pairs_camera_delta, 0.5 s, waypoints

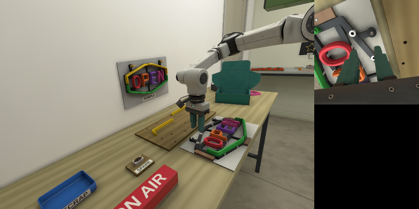R 184 101 664, 10 94 33, -59 -21 78, 30. Base. Camera 396, -9 -94 -33

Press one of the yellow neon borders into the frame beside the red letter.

position x=-155 y=-26 z=+138 rotation rx=-1.0 ry=-9.4 rz=-3.0 | base forward=+0 left=+0 turn_left=+0.0
